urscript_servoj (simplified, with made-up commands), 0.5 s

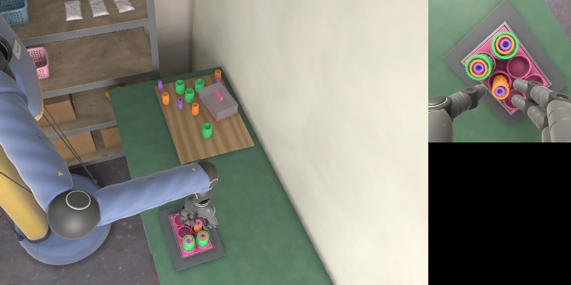R joints 93 78 -117 96 -67 -1 -25, 596 -688 949, -2 1 -100, -69 73 2, 44, tips 0 -34 176, 15 33 178, -15 33 178. Torso joints 893. Camera 335 -1280 2363, 26 53 -81, 92 -38 5
servoj([1.6192, 1.3585, -2.0408, 1.6829, -1.1648, -0.0262, -0.4441])
rq_move(181)
set_thumb([0.000, -0.034, 0.176])
set_index([0.015, 0.033, 0.178])
set_middle([-0.015, 0.033, 0.178])
set_torso([0.893])

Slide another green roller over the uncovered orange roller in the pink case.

servoj([1.6890, 1.2893, -2.0456, 1.7638, -1.2101, -0.0369, -0.2909])
rq_move(167)
set_thumb([0.000, -0.038, 0.176])
set_index([0.015, 0.037, 0.178])
set_middle([-0.015, 0.037, 0.178])
set_torso([0.891])
